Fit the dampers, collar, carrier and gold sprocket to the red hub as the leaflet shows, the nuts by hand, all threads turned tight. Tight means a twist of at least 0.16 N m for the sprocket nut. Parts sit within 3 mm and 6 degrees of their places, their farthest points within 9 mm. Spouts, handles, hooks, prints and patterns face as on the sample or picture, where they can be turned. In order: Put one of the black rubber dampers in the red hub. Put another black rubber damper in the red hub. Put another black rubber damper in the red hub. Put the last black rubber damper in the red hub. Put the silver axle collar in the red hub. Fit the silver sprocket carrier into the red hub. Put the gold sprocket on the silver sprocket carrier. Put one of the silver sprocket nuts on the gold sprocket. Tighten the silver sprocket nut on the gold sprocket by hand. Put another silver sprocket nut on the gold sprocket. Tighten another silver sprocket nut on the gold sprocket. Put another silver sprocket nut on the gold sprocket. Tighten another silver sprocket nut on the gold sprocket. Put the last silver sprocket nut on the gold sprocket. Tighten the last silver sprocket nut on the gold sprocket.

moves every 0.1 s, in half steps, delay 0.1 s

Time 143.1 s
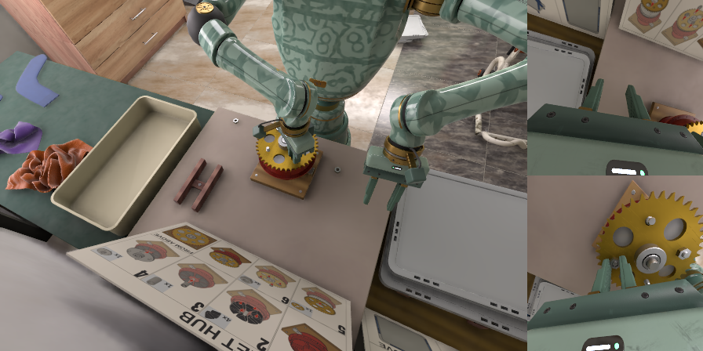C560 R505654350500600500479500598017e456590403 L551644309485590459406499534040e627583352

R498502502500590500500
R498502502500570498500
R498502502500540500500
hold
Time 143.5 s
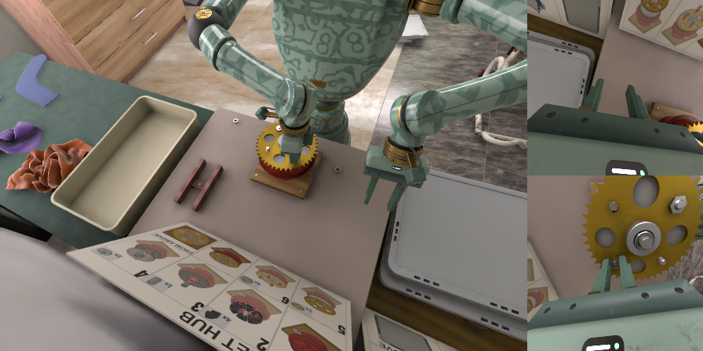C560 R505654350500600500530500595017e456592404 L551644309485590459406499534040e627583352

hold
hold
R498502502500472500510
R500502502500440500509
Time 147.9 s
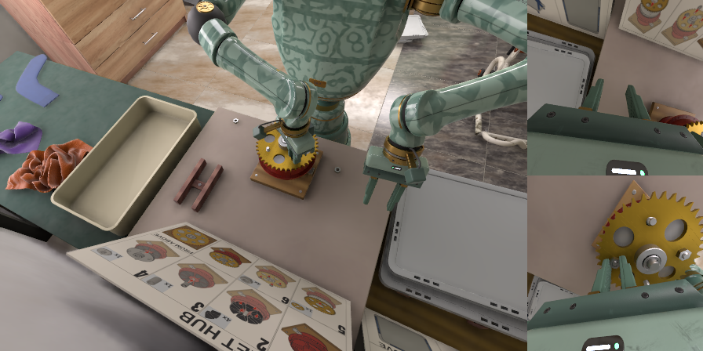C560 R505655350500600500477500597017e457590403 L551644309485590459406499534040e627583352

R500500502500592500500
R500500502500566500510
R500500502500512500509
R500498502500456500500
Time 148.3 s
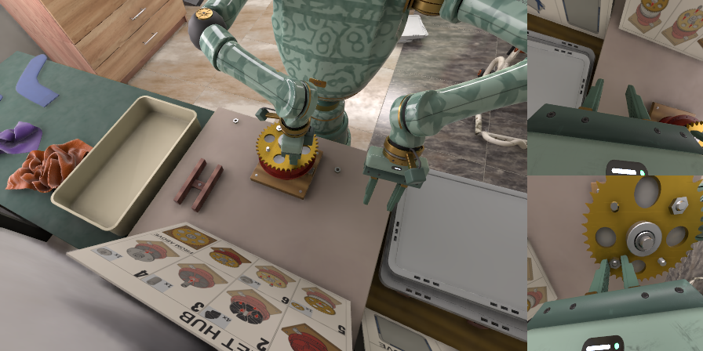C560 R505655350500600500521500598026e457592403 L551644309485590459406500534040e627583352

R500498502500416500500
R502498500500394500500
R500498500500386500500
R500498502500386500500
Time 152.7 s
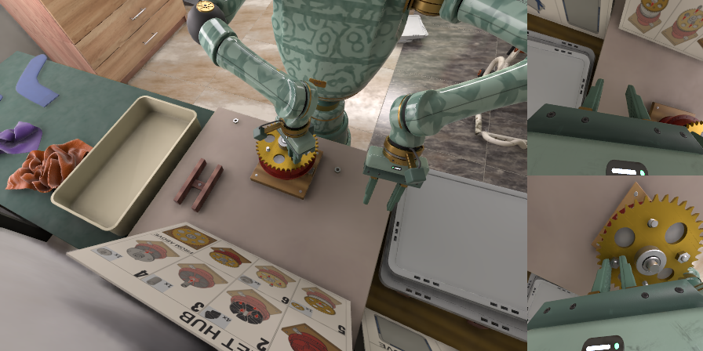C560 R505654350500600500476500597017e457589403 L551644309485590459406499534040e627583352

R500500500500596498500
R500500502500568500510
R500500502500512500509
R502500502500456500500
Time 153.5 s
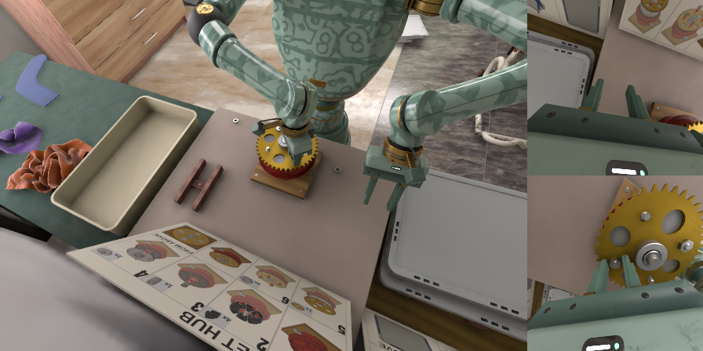C560 R505655350500600501451500587026e457588403 L551644309485590459406499534040e627583352

R500498502500384500500
R500498500500384500500
R500498500498386500500
R500498500498384500500
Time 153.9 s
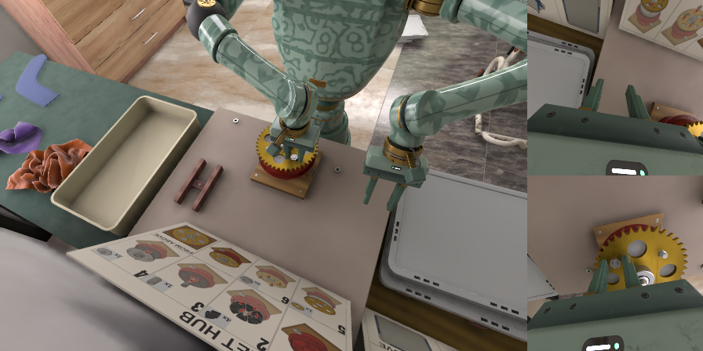C560 R505654350500600501400500509026e458585403 L551644308485590459406499534040e627583352

R500498502500384500500
R500498502500384500500
R500500500500382500500
R500500500498384500500
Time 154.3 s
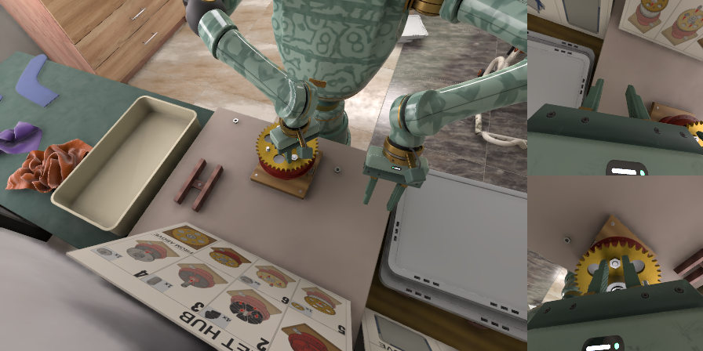C560 R505654350500600501422500438026e459582403 L551644309485590459406500534040e627583352

R500498500498384500500
R500498502500386502500
R500500502500386502500
R500498500500384500500
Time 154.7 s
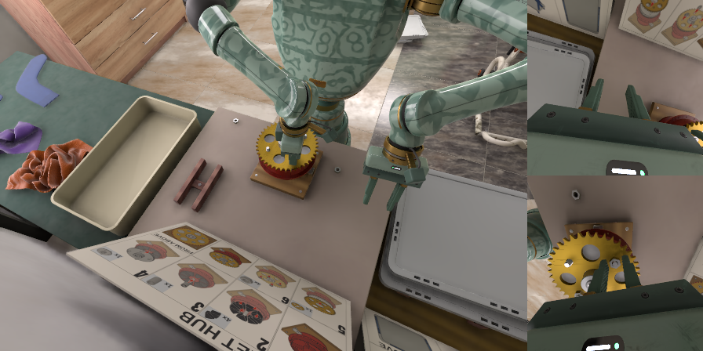C560 R505654350499600500507500400026e460580403 L551644309485590459406499534040e627583352

R500498500500384500500
R500500502500386500500
R500500502500404500500
R500498500500430500475
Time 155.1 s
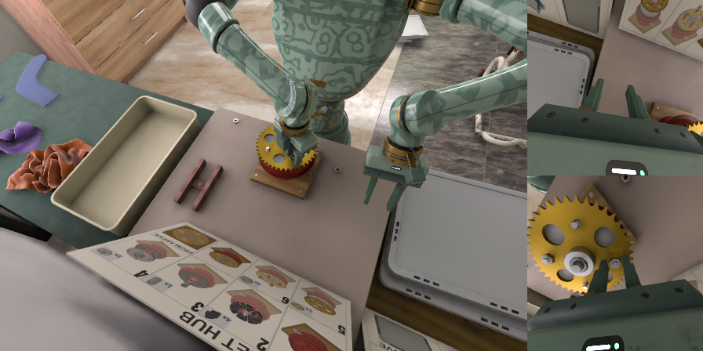C560 R504654350500600500574500433025e460578403 L551644309485590459406499534040e627583352

R500498500500486500500
R500500502500544500500
R500500502500584500500
R500500502500606500500
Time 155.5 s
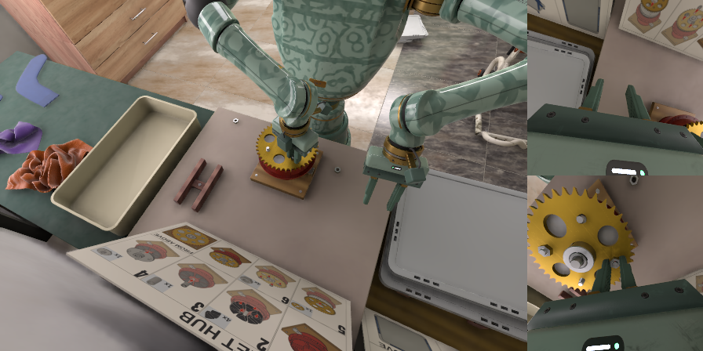C560 R504654350500600500554500416017e460579403 L551644309485590459406499534040e627583352

R500500502500616500500e496514499
R502500500500614500500
R502500500500614498500
R502500500500616498500
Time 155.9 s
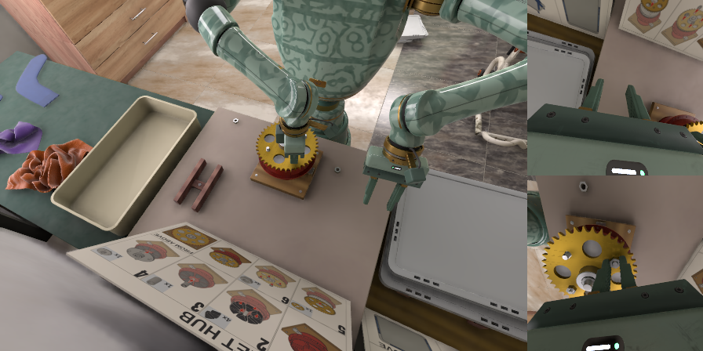C560 R504654350499600500471500404017e459581403 L551644309485590459406500534040e627583352

R502500500500616500500
R502500500500614500500
R502500500500614498500
R502500500500614498500
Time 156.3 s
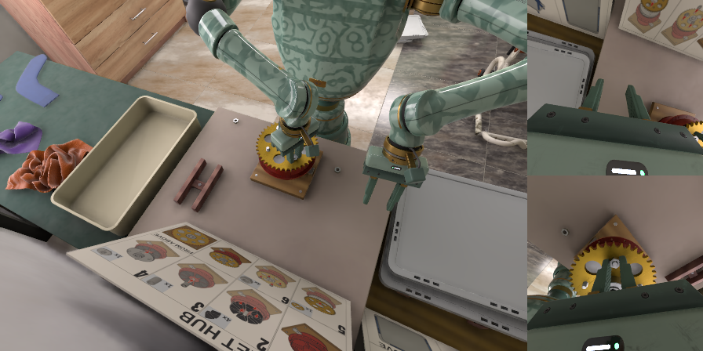C560 R505654350499600500409499460017e459583403 L551644309485590459406500534040e627583352

R502500500500616498500
R502500500500616498500
R502500500500616498500
R502500500500614498500
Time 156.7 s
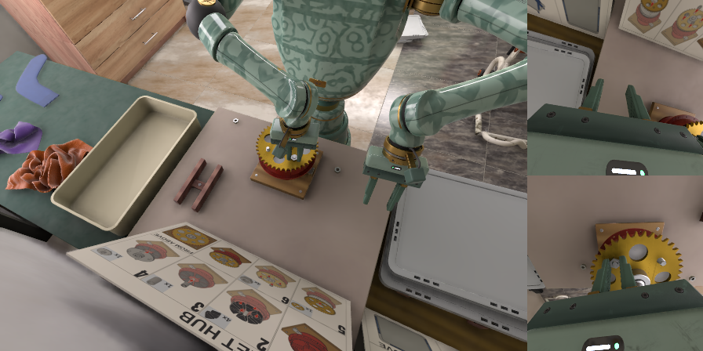C560 R505654350500600500410499544017e458585403 L551644309485590459406500534040e627583352

R502500500500616498500
R502500500500616498500
R502500500500616498500e493526503
R502500500500612498500
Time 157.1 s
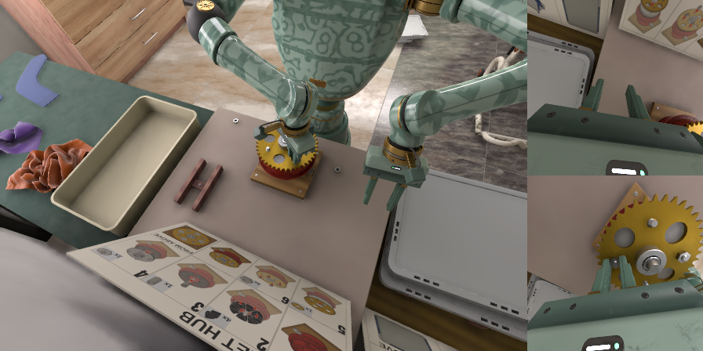C560 R505655350500600500486500599017e457589403 L551644309485590459406500534040e627583352

R500500502500596498500
R500500502500574498500
R502500502500542498500
hold
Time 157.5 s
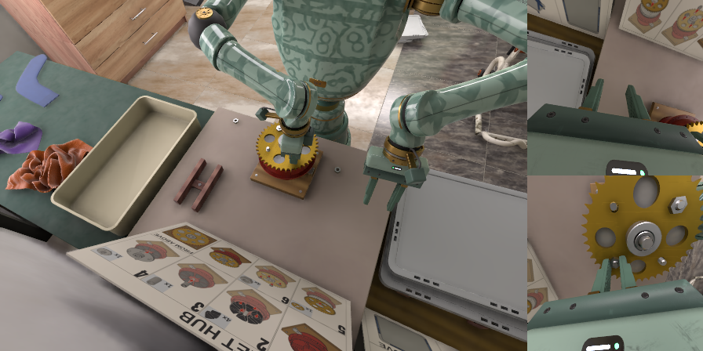C560 R505655350500600500530500595017e457592403 L551644308485590459406499534040e627583352

hold
hold
R500500502500472500510
R500500502500442500509
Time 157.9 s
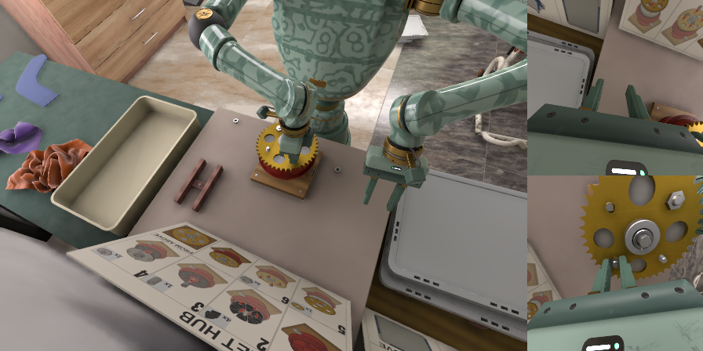C560 R505655350500600500523500597025e457591403 L551644308485590459406500534040e627583352

R500500502500416500500
R500498500498398500500
R500496500498390500500
R500496500500390500500
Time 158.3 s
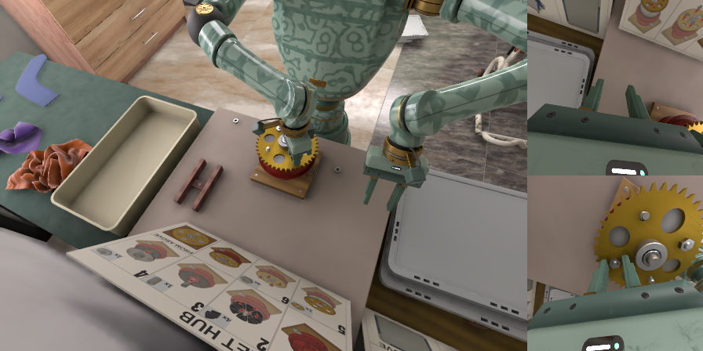C560 R505655350500600500454500589026e457588403 L551644309485590459406500534040e627583352

R500498500500388500500
R500498500500386500500
R500498502498388500500
R500498502498390500500
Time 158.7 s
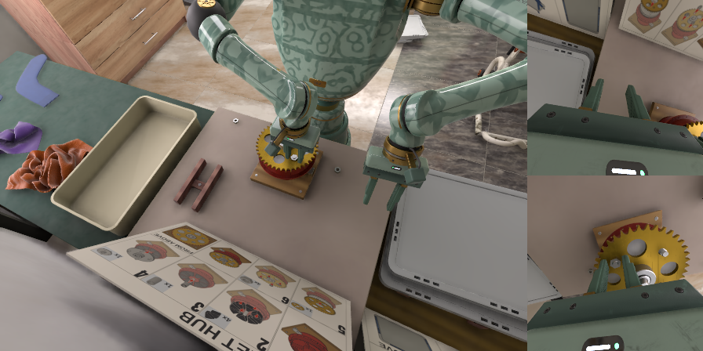C560 R505654350500600501403500525026e458585403 L551644308485590459406499534040e627583352

R500498502500388502500
R500498500500388502500
R500500500500390500500
R500500500500388500500
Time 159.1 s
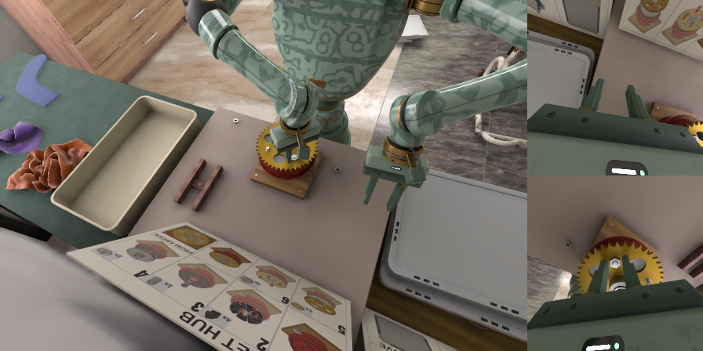C560 R505654350499600501416500445026e459582403 L551644309485590459406499534040e627583352

R500498500498388500500
R500498502500388500500
R498500502500388500500
R500500500500388500500
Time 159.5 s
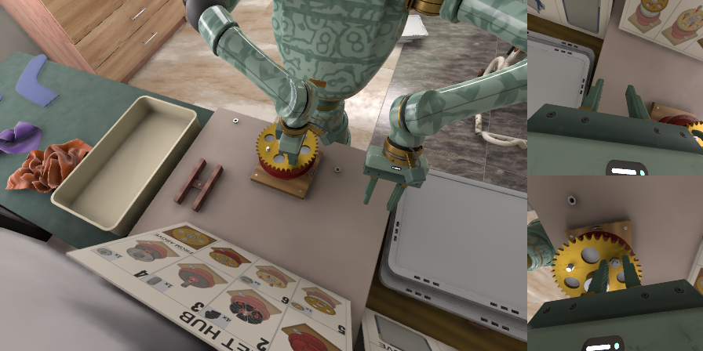C560 R505654350499600500485500401026e459580403 L551644309485590459406499534040e627583352

R500498500500390500500
R500498502500394500500
R500498502500406500500
R500500500500432500475
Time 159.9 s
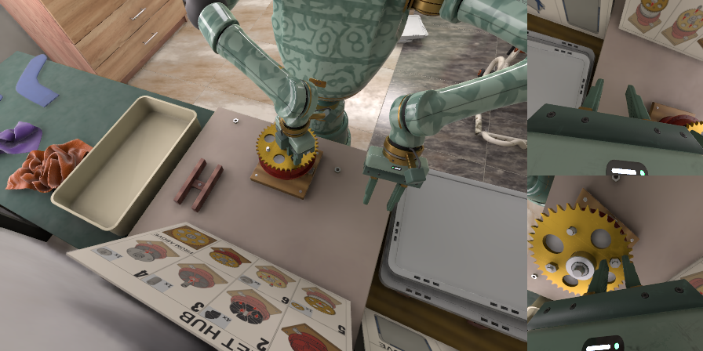C560 R504654350500600500559500419026e460579403 L551644309485590459406499534040e627583352

R502500500500488500500
R500500502500542500500
R500500502500580500500
R502500502500602500500
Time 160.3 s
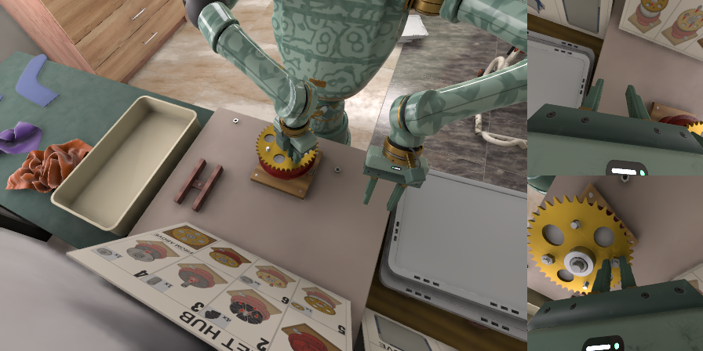C560 R504654350499600500541500409017e460579403 L551644309485590459406499534040e627583352

R502500502500610500500e498514498
R502500500500610500500
R502500500500612498500
R502500500500612498500
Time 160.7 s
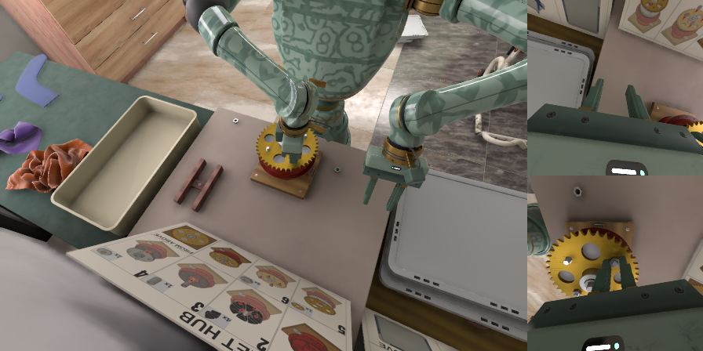C560 R504654350499600500451500413017e459581403 L551644309485590459406500534040e627583352

R502500500500610498500
R502500500500612498500
R502500500500612498500
R502500500500610500500
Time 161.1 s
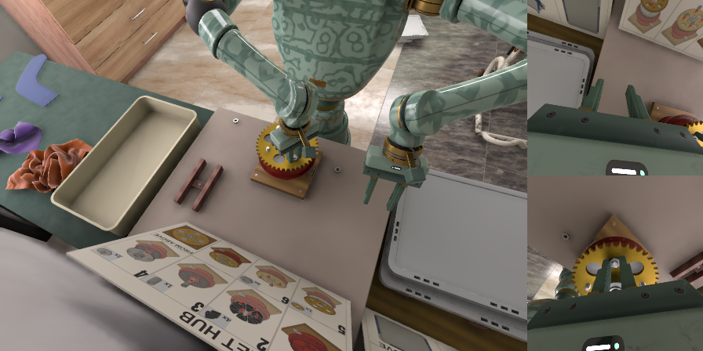C560 R505654350499600501405500468017e459583403 L551644309485590459406500534040e627583352

R502500500500610500500
R500500500500612500500
R500500500500612498500
R500502500500612498500
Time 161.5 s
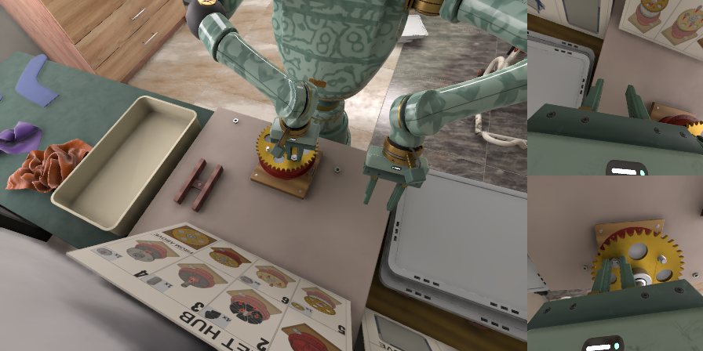C560 R505654350500600501413500549017e458585403 L551644309485590459406499534040e627583352

R500502500500610500500
R500502500500612500500e496522501
R500502500500612500500
R500502500500610500500
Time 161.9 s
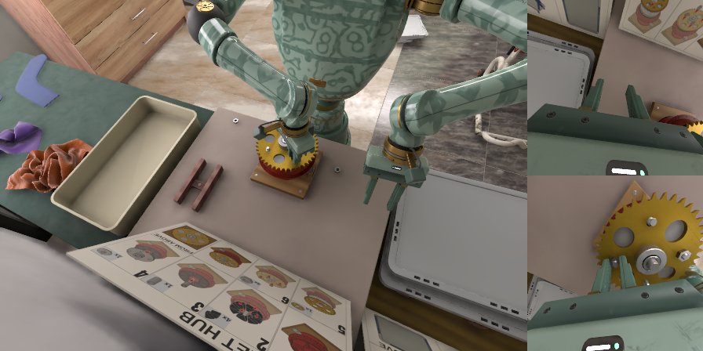C560 R505655350500600500477500597017e457589403 L551644309485590459406499534040e627583352

R500502500500592498500
R500502502500568498510
R500500502500510500509
R500500502500456500500
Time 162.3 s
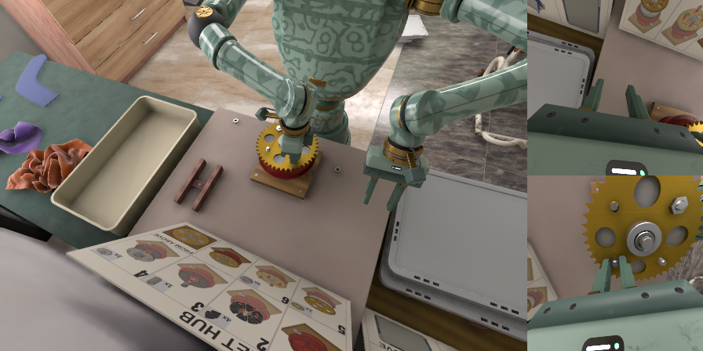C560 R505655350500600500516500599026e457591403 L551644308485590459406500534040e627583352

R502498500500416500500
R500498502500394500500
R500498502500386500500
R500498502500386500500
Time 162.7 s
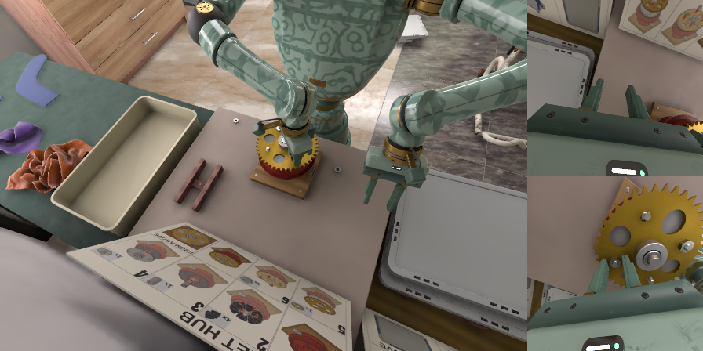C560 R505655350500600501451500587026e457588403 L551644309485590459406499534040e627583352

R500498500498386500500
R500498500498384500500
R500498500500382500500
R500498502500384502500
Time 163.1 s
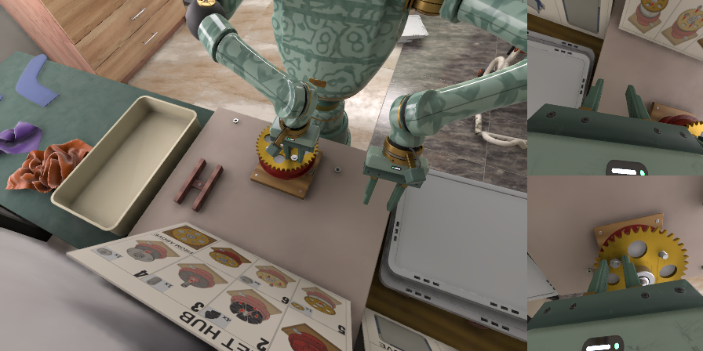C560 R505654350500600501402500519026e458584403 L551644309485590459406500534040e627583352

R500498502498384502500
R500498502500384500500
R500500500500384500500
R500500500500384500500
